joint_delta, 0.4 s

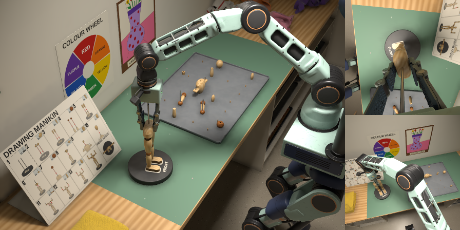R joints -18 45 29 71 -21 70 117, 526 341 226, 0 -1 -100, 94 34 0, 33. Torso joints 330. Base. Camera -173 1364 1339, 38 -65 -65, -86 -51 0

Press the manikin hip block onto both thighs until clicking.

R493509494498494499500467
